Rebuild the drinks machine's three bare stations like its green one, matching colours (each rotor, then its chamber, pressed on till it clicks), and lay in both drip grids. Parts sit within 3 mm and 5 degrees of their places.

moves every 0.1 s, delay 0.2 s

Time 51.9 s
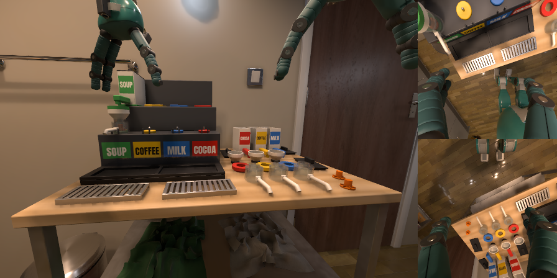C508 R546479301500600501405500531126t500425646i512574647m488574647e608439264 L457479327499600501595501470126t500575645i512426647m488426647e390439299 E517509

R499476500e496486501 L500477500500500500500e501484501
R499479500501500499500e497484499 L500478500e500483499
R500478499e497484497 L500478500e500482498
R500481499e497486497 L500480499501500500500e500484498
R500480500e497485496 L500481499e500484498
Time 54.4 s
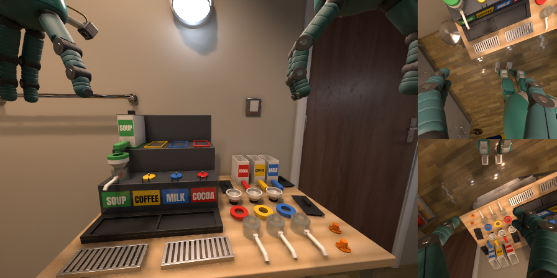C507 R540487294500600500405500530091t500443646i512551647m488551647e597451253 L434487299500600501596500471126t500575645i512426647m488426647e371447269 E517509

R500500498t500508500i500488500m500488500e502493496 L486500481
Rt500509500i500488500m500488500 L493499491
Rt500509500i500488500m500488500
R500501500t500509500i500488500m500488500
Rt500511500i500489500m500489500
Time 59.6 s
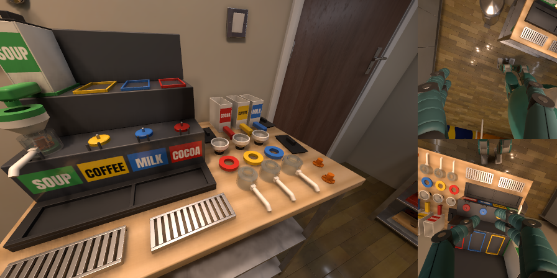C531 R472482301500600500421500439025t500478645i512521647m488521647e539444325 L410483205499600499579501562126t500575645i512426647m488426647e404439133 E462531

R528518509500506500500e532501506
R536524512500507500500e539508507
R541527514500507500500
R544530514500506500500
R544531514499504500500
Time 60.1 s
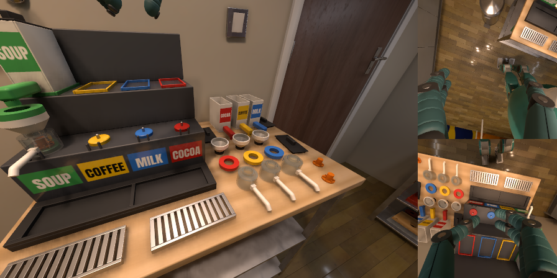C531 R484491305500600501415500447025t500478645i512521647m488521647e557445328 L410482205499600499579501562126t500575645i512426647m488426647e404439133 E462531

R544530514500503500500
R543529515500503499500
R543530515500503499500
R543530515500503500500
R544530515500502500500
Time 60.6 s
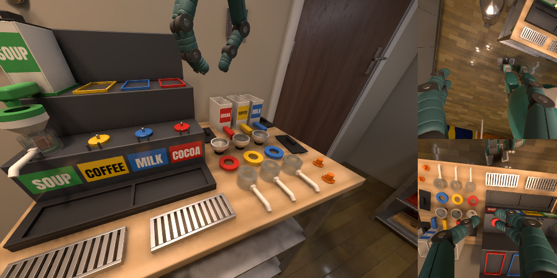C531 R508508313500600500411500454025t500478645i512521647m488521647e584451325 L410483205499600499579501562126t500575645i512426647m488426647e404439132 E462531

R544530516
R544530515500501500500
R544530513
R544530511500501500500
R544530509500502499500
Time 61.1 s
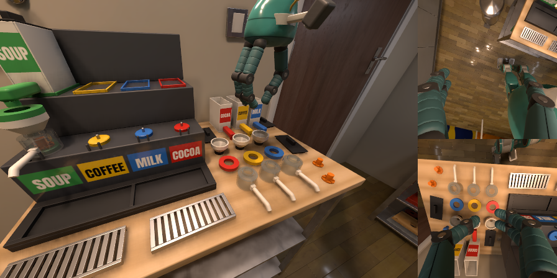C531 R532524321500600500410500456025t500478645i512521647m488521647e606450313 L410483205499600499579501562126t500575645i512426647m488426647e404439133 E462531

R545530505
R545530500500502500500
R545530496500503500500
R545530491500503500500
R544529486500503500500
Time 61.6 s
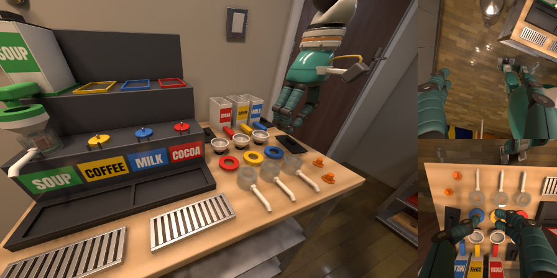C531 R553539324500600500409500459025t500478645i512521647m488521647e616446303 L410483205499600499579501562126t500575645i512426647m488426647e404439133 E462531

R541527483500503500500
R537524482500503500500
R528518485
R517511489500502500500
R508505494
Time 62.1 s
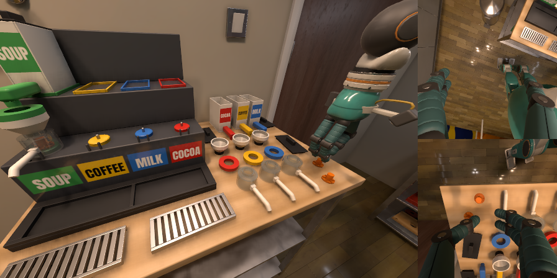C531 R578555315500600500407500464025t500478645i512521647m488521647e620439293 L410483205499600499579501562126t500575645i512426647m488426647e404439133 E462531

R503502498
hold
hold
hold
R500507501
R501515502
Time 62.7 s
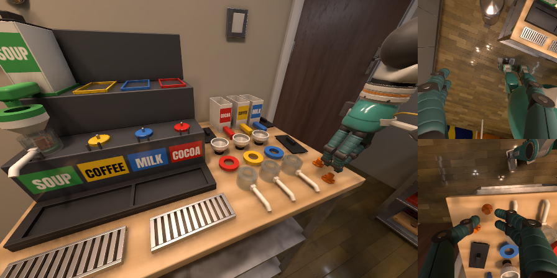C531 R581557313500600500406500466025t500478645i512521647m488521647e621439293 L410483205499600499579501562126t500575645i512426647m488426647e404439133 E462531

R502519502
R501520501
R501518500
R500514500
R500508500
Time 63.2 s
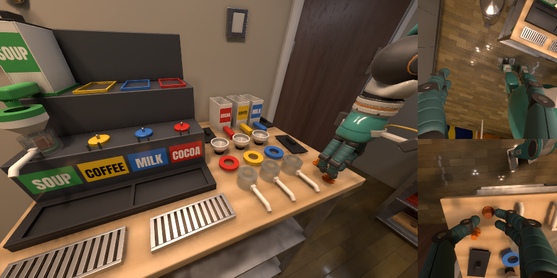C531 R581565314500600500406500465025t500478645i512521647m488521647e619445299 L410483205499600499579501562126t500575645i512426647m488426647e404439133 E462531

hold
hold
Rt500504500i500495500m500495500
hold
Rt500505500i500495500m500495500
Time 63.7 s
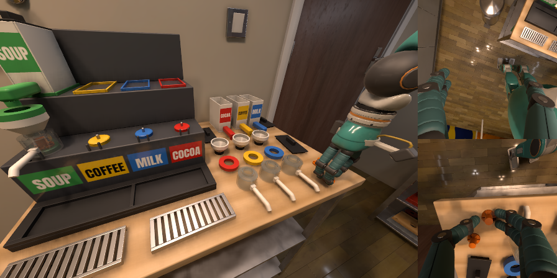C531 R581568314500600500406500466024t500479645i512520647m488520647e619447300 L410483205499600499579501562126t500575645i512426647m488426647e404439133 E462531

Rt500505500i500494500m500494500
Rt500504500i500494500m500495500
Rt500504500i500495500m500495500
Rt500501500i500499500m500499500
Rt500504498i500497498m500497498
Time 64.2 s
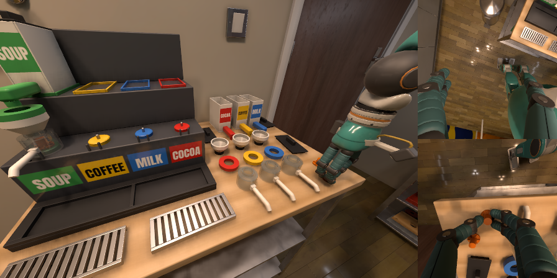C531 R581568314500600500406500465010t500485645i512512647m488513647e619447300 L410483205499600499579501562126t500575645i512426647m488426647e404439133 E462531

Rt500507497i500494497m500494497
Rt500508497i500493497m500493497
hold
Rt500508497i500493497
Rm500494498
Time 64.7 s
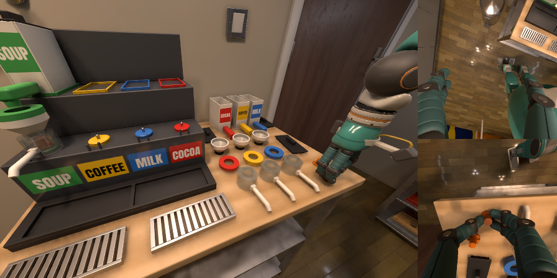C531 R581568314500600500406500465004t500489644i512510646m488510646e619447300 L410483205499600499579501562126t500575645i512426647m488426647e404439133 E462531

hold
Ri500496499
R499499501
R498493504
R495485509
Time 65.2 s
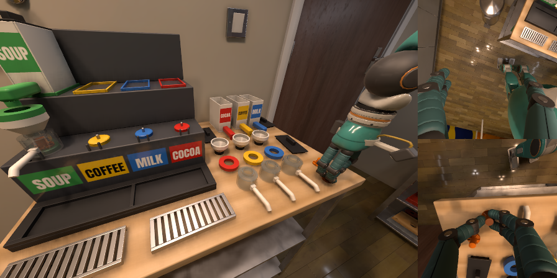C531 R581568314500600500406500465003t500489644i512509646m488510646e619447300 L410483205499600499579501562126t500575645i512426647m488426647e404439133 E462531

R488476516
R481469521
R474466523
R469466522
R463468518
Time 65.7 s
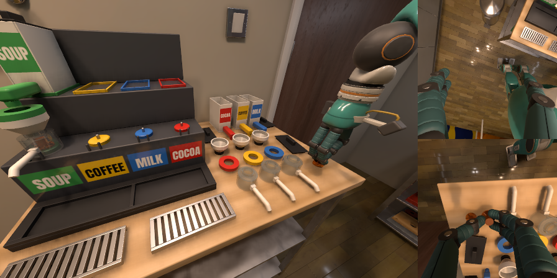C531 R573555323500600500406500466003t500489644i512509646m488510646e619443298 L410483205499600499579501562126t500575645i512426647m488426647e404439133 E462531

R458471513
R453476507
R450480502
R449484497e478515527
R448486494500500501500e471514528
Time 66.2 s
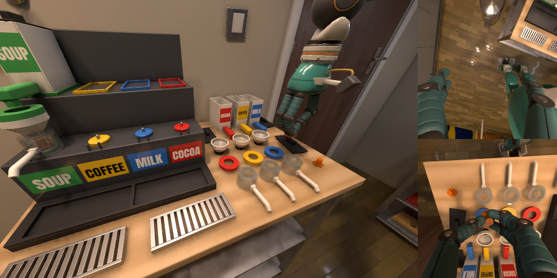C531 R550540328500600500406500465003t500489644i512509646m488510646e613449306 L410483205499600499579501562126t500575645i512426647m488426647e404439133 E462531

R447488493e467517529
R448490491
R448490491
R448489491500500501500
R448490491
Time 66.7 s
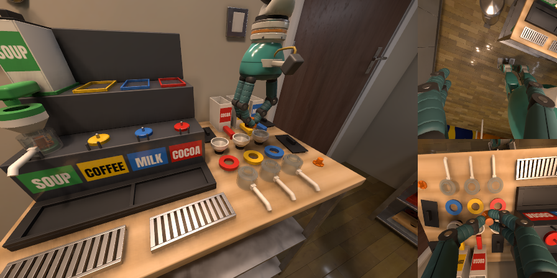C531 R525534325499600500406499465003t500489644i512509646m488510646e600456319 L410482205499600499579501562126t500575645i512426647m488426647e404439133 E462531

R448489492
R448490492e449506513
R448490493500500501500e449503509
R448491493e449503506
R447494493e448505503
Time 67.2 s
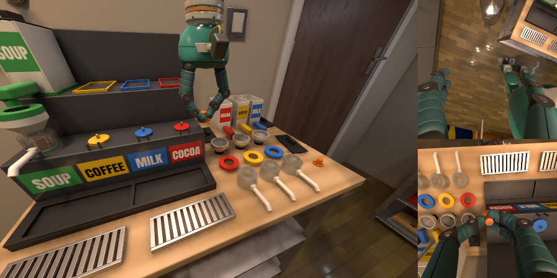C531 R497528321499600499406499465003t500489644i512509646m488510646e574462329 L410482205499600499579501562126t500575645i512426647m488426647e404439133 E462531

R446496493500500501500e448505499
R446497493500500502500e450504495
R448501493
R448503493500500502500
R450505493
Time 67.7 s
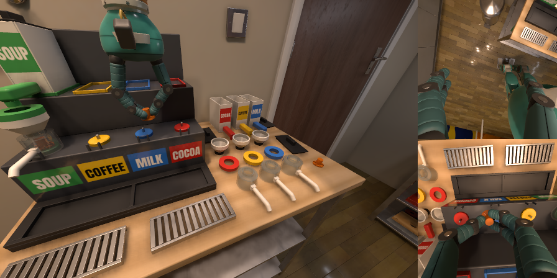C531 R465526317497600499406497465003t500489644i512509646m488510646e541465328 L410483205499600499579501562126t500575645i512426647m488426647e404439133 E462531

R454504494500500502500
R466504495
R478503497
R489502499
hold
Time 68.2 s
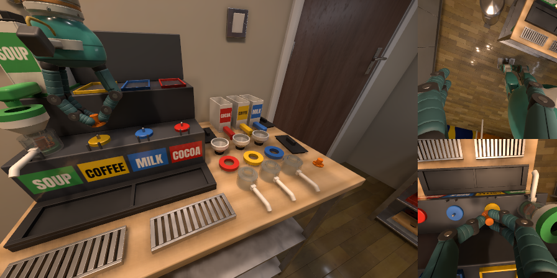C531 R445528314495600498406495466003t500489644i512509646m488510646e521468321 L410483205499600499579501562126t500575645i512426647m488426647e404439133 E462531

hold
hold
hold
R500502500
R501507500499500500500
R501511500
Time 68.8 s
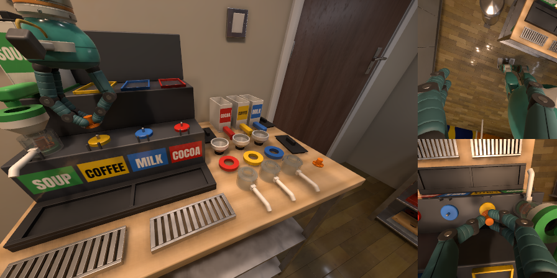C531 R444529314495600499406495466003t500489644i512509646m488510646e521469321 L410483205499600499579501562126t500575645i512426647m488426647e404439133 E462531

R500512500
R499511500
R500509500
R500508500
R501508499
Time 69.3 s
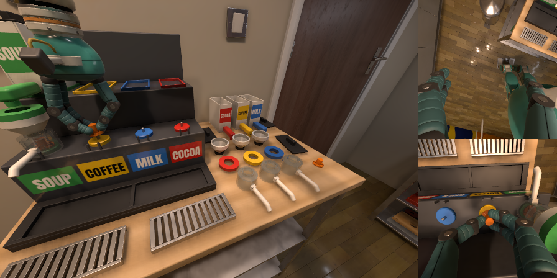C531 R444534314495600498406494466003t500489644i512509646m488510646e521472321 L410483205499600499579501562126t500575645i512426647m488426647e404439133 E462531

R501507499
R501507499t500506498m500494498
R501509499
R501511500
R501514500
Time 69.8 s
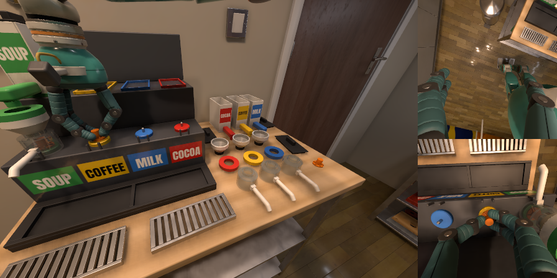C531 R444537314494600498406494466003t500489644i512509645m488509645e521473321 L410483205499600499579501562126t500575645i512426647m488426647e404439133 E462531

R501517500i500496499
R501518500
R502518500
R502519500
hold
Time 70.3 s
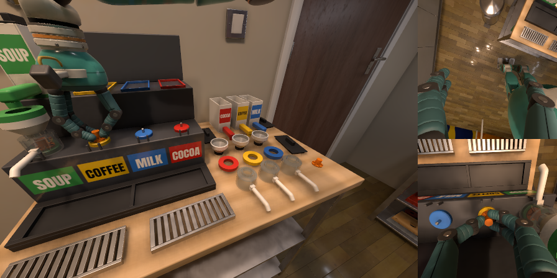C531 R445534312494600498406493466003t500488644i512508645m488509645e522470319 L412480203499600499579501562126t500575645i512426647m488426647e405436131 E462531

hold
R500504500500500500500
R502506500500500499500t500505498m500496499
R502504499t500502499i500499499m500499499
R502501499t500499500i500501500m500501500
R501498499t500497500i500502500m500502500
R501496499t500499500i500499500m500499500
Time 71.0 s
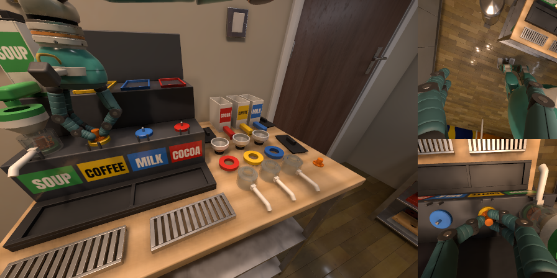C531 R443537314494600498406494466004t500488644i512509645m488510645e521473321 L410483205499600499579501562126t500575645i512426647m488426647e404439133 E462531

Rt500498500i500501500m500500499
Rt500493500i500508500m500507499
Rt500490501i500514501m500513500
Rt500491501i500512501m500514501
Rm500508501
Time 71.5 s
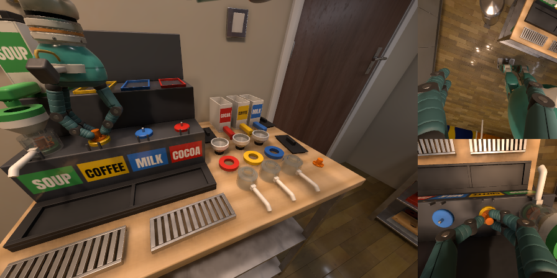C531 R444536314494600498406494466011t500485644i512512645m488513645e521473321 L410482205499600499579501562126t500575645i512426647m488426647e404439132 E462531

Rt500497501m500502501
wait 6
R500501500
hold
hold
R501493500
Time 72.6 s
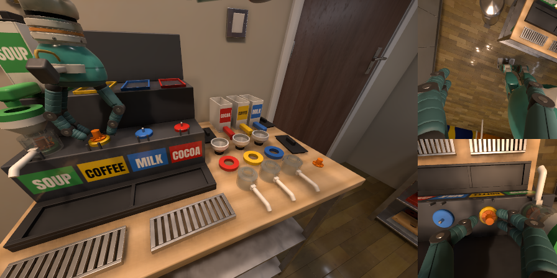C531 R444536314494600498406494466032t500475646i512523646m488524647e521473321 L410483205499600499579501562126t500575645i512426647m488426647e404439133 E462531

R505484501t500503500i500498500m500497500
R516477503500500499500t500504499m500497499
R530477506t500502500m500497500
R542483509t500503499i500498500m500498500
R549492511500500499500t500499500i500501500m500501500e546491515
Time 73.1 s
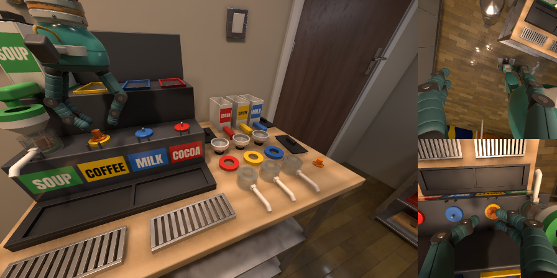C531 R449528314495600498406495465027t500478645i512522646m488522646e524470323 L410483205499600499579501562126t500575645i512426647m488426647e404439133 E462531

R552499512t500499500i500500501m500499500
R552503512500500498500t500499500
R551507512i500499500m500499500
R551508512
R551509512500500499500
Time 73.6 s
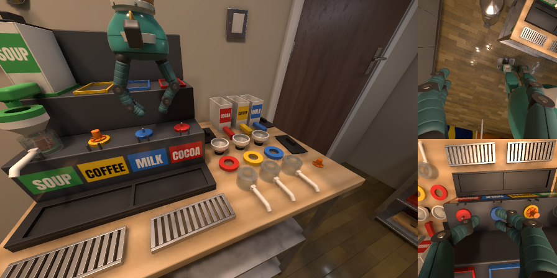C531 R478527321497600499406497465026t500478645i512522647m488521646e553466330 L410483205499600499579501562126t500575645i512426647m488426647e404439133 E462531

R550511512500500498500
R550512512e546493493
R550513512
R550513512500500499500
R550514512
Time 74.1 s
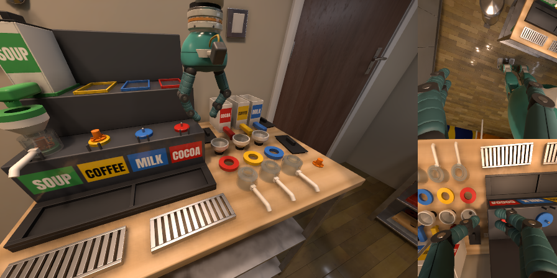C531 R502531327498600499406498466026t500478645i512521646m488521646e575465329 L410483205499600499579501562126t500575645i512426647m488426647e404439132 E462531

R550515511500500499500
R550516510
R550517509500500499500
R550517508
R550517505
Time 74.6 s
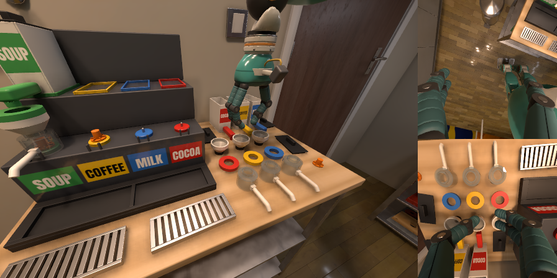C531 R532540333499600499406499466026t500478645i512521646m488521646e601459318 L410483205499600499579501562126t500575645i512426647m488426647e404439132 E462531

R551517503
R551517501500500499500
R550516498
R550516495
R550516493
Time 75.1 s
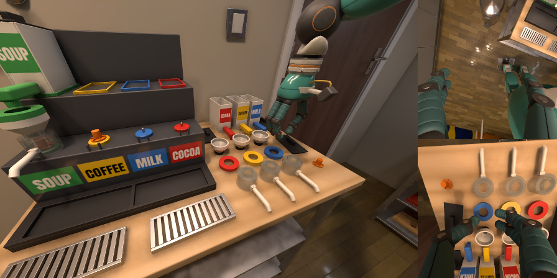C531 R559549334500600499406500466026t500478645i512521646m488521646e614450306 L410483205499600499579501562126t500575645i512426647m488426647e404439133 E462531

R548515492
R543514492
R532510494
R521506495
R511503497
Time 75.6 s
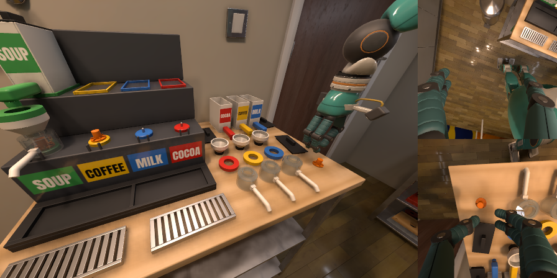C531 R583557330500600499406500466026t500478645i512521646m488521646e619443297 L410483205499600499579501562126t500575645i512426647m488426647e404439133 E462531

hold
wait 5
R499500500
hold
hold
hold
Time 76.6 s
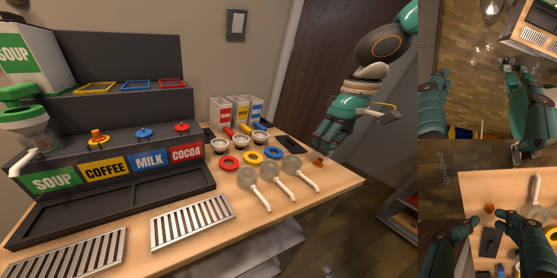C531 R585557329500600499406500466026t500478645i512521646m488521646e619442297 L410483205499600499579501562126t500575645i512426647m488426647e404439133 E462531

R499506500
R499514499
R499518499
R499519499
R500517500
R500514500
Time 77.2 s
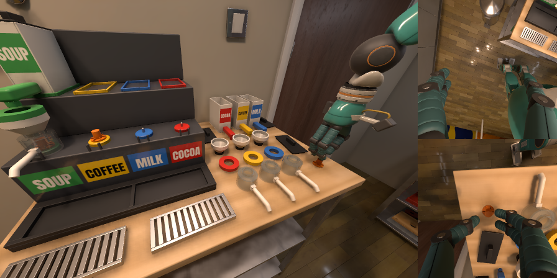C531 R585563329500600499406500466026t500478645i512521646m488521646e619447300 L410483205499600499579501562126t500575645i512426647m488426647e404439133 E462531

R500507500
hold
R500500500
Rt500503500i500496500m500496500
Rt500504500i500495500
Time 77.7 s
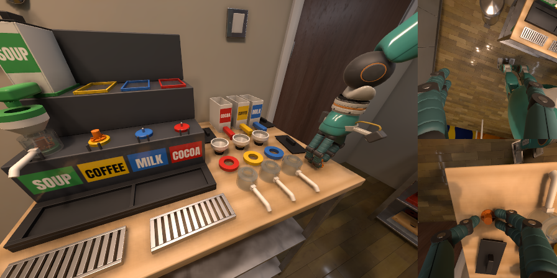C531 R585568329500600499406500466026t500478645i512521646m488521646e618449302 L410483205499600499579501562126t500575645i512426647m488426647e404439132 E462531

Rm500495500
Rt500504500i500495500m500495500
Rt500504500i500495500m500495500
Rt500504500i500495500m500495500
Rt500504500i500496500m500496500
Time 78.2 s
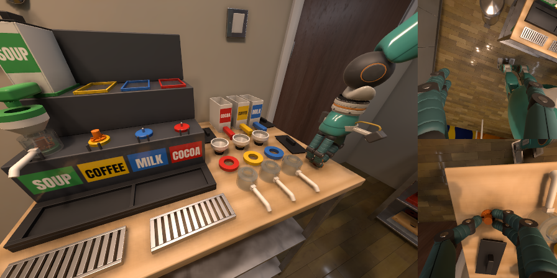C531 R585568329500600499406500466014t500483645i512514647m488514647e618449302 L410483205499600499579501562126t500575645i512426647m488426647e404439133 E462531

Rt500504500i500497500m500497500
Rt500501500i500499500m500499500
Rt500504499i500496499m500497499
Ri500496498
Rt500503499i500497499
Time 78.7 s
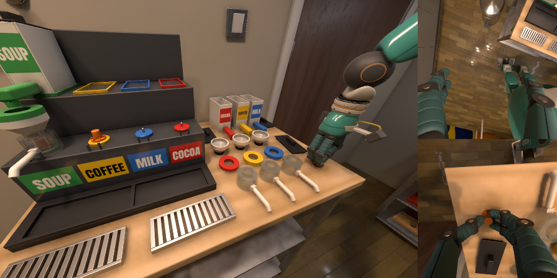C531 R585568329500600499406500466007t500487645i512511647m488510647e618449302 L410483205499600499579501562126t500575645i512426647m488426647e404439133 E462531

Rt500504499i500496499m500496499
Rt500505498i500495499
Ri500495498
R499499500t500505498i500494498m500496499
R495493501i500495498
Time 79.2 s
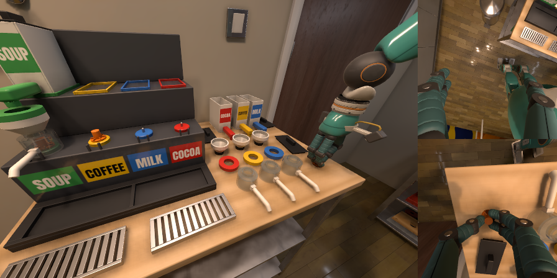C531 R585568329500600499406500466004t500488645i512510647m488509646e618449302 L410483205499600499579501562126t500575645i512426647m488426647e404439133 E462531

R489486503
R478478506
R468472508i500496499m500497499
R462469509t500504499
R459469508
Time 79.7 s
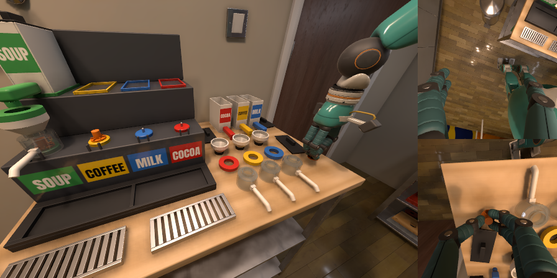C531 R578561331500600499406500466004t500488645i512509647m488508646e618448301 L410483205499600499579501562126t500575645i512426647m488426647e404439133 E462531

R456470508500500501500t500503499m500498499
R455472507i500497499
R452476504499500501500t500503499
R450480501499500501500e479514523
R448483498e476513524
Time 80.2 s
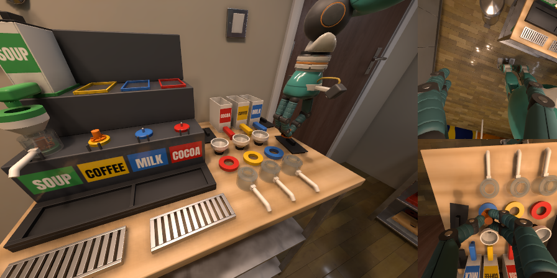C531 R552544335499600499406499466004t500488645i512510647m488509646e613452308 L410483205499600499579501562126t500575645i512426647m488426647e404439133 E462531

R447485496500500502500t500502499m500499500
R448486493i500498499
R449483494
R449483495500500501500
R449483495i500497499m500498499
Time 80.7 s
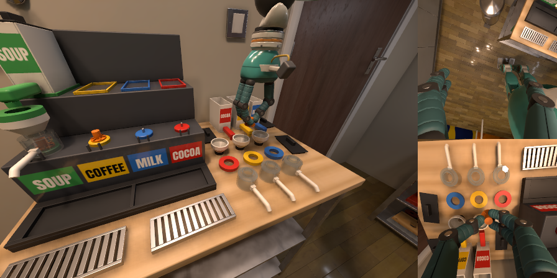C531 R524534328498600498406497466005t500487645i512510647m488509647e596458315 L409481201499600499579501561126t500575645i512426647m488426647e402438129 E462531

R448485495499500501500t500503499
R448489495e454506515
R450496496500500501500
R454501496
R465505497500500501500
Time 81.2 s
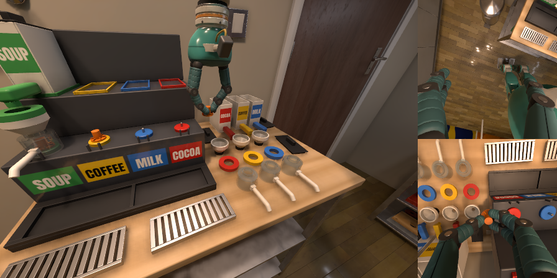C531 R499529330496600497406496466005t500488645i512510647m488509647e578464328 L410483205499600499579501562126t500575645i512426647m488426647e404439133 E462531

R478506499
R490504500
hold
R500500500
hold
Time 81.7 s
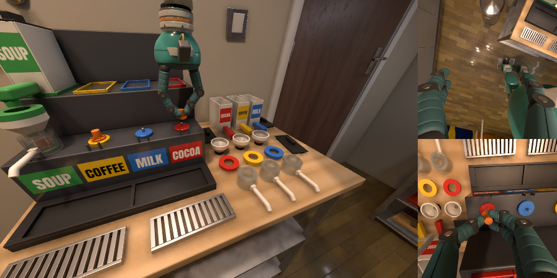C531 R486530330496600497406495466005t500488645i512510647m488509647e562467331 L410483205499600499579501562126t500575645i512426647m488426647e404439133 E462531

hold
R500502500
R499505500
R499507500
R500507500
R500507500
R500507499
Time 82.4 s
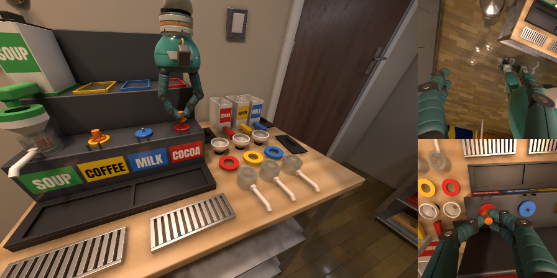C531 R485532330496600498406495466005t500488645i512510647m488509647e562469331 L410483205499600499579501562126t500575645i512426647m488426647e404439133 E462531

R500507499
R500507500
R500507500
R500507500
R500509500
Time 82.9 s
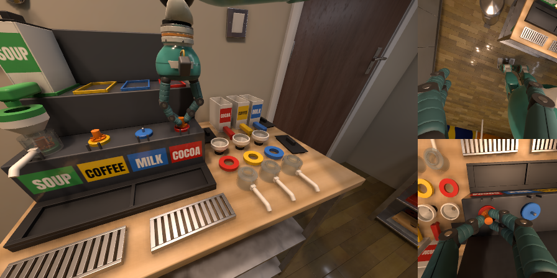C531 R485536329495600497406495466004t500488645i512510647m488509647e562470331 L410483205499600499579501562126t500575645i512426647m488426647e404439133 E462531

R500512500t500504499i500497499
R501514500t500506498i500496499m500498499
R501516500t500508497i500494498m500495498
R501516500t500509497i500493498m500494498
R501516500t500509497
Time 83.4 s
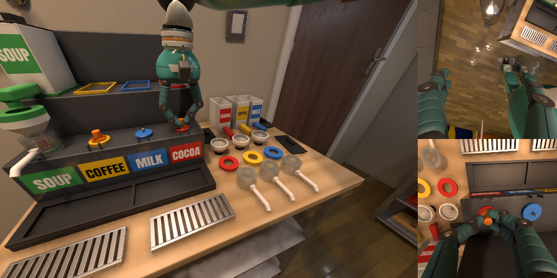C531 R487533328495600498406494466004t500487645i512509646m488508646e564467329 L412479203499600499579501562126t500575645i512426647m488426647e406436131 E462531

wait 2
R500504501
R501505500t500507498i500495499m500496499
R500503500t500502499i500498499m500499499
R501500500t500499500i500501500m500501500
R500498500t500497500i500503500m500502500
